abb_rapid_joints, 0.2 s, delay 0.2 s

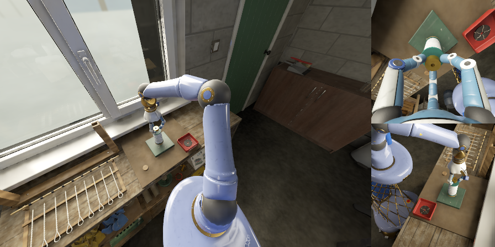R joints 22 39 56 91 -34 68 -171, 530 137 183, 0 1 -100, -84 -54 0, 34, tips 0 -25 147, 21 13 146, -22 12 147. Torso joints 519. Base. Camera 15 125 743, 64 -22 -73, -32 -95 0
MoveAbsJ [21.8,39.4,56.3,91.3,-34.2,68.2,-171.2], vmax, fine, tool0;
g_MoveTo 33.8;
Set_thumb [0.0,-24.6,146.8];
Set_index [21.5,12.9,146.4];
Set_middle [-21.8,12.4,146.5];
Set_torso [519.3];
Set_base [0.0,0.0,0.0];

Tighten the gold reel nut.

MoveAbsJ [21.2,38.8,55.2,91.2,-33.3,67.8,-163.9], vmax, fine, tool0;
g_MoveTo 15.6;
Set_thumb [0.0,-20.1,146.2];
Set_index [17.5,9.9,146.4];
Set_middle [-17.8,10.4,146.5];
